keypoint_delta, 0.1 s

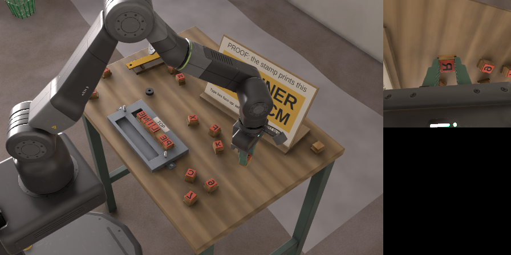R 148 1035 799, -1 100 -1, -58 -1 -81, 26. Base. Camera 1114, 0 75 66, 100 0 0

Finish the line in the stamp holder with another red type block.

R457500534475500493514499503 B500500500
